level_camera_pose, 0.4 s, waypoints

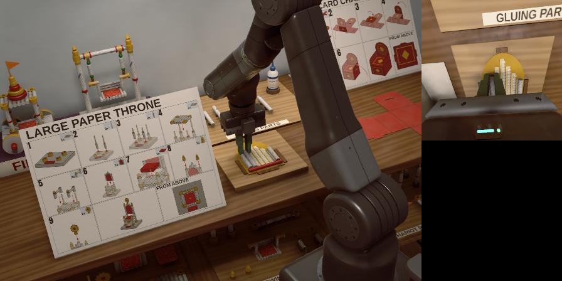R 29 808 1128, 0 100 0, 94 0 35, 11. Base. Camera 1628, -4 56 82, 100 8 0
R507702532500600500594500535011 B500500500

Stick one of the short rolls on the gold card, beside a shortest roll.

R507702532500600501594500535022
